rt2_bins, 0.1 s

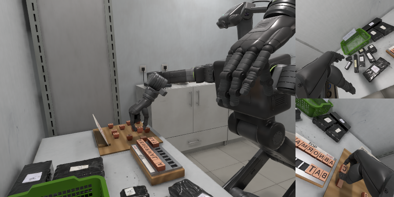R 540 -127 99, 0 0 -100, 100 -4 0, 12, tips 15 27 124, 15 65 125, 7 44 64, -10 41 57, -22 41 53. L 498 398 336, 0 0 -100, -100 0 0, 96, tips 15 12 123, 21 -106 124, 4 -106 125, -13 -107 122, -28 -104 102. Base. Camera 808 664 415, -36 -91 -21, -92 38 -5

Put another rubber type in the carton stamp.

0 122 146 128 127 128 128 255 128 128 128 128 128 128 128 128 128 128 128 128 128 129 127 128 128 128 128 128 128 0 128 128 128 128 128 128 128 128 128 128 128 128 128 128 128 128 128 128
